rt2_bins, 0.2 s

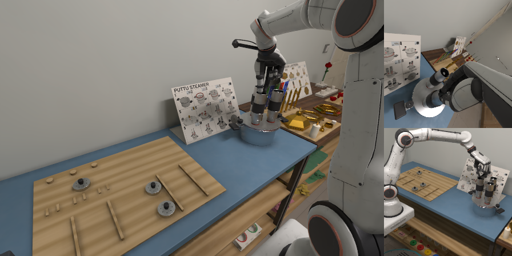R 575 -416 297, -7 -5 -100, 35 -94 2, 7, tips 21 52 176, 34 78 177, 9 81 178, -14 58 89, -30 55 83. Base. Camera 79 341 571, 70 -51 -50, -58 -82 2

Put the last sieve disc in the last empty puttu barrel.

0 128 128 128 128 128 128 230 128 128 128 128 130 128 128 128 128 128 128 130 128 128 128 128 128 128
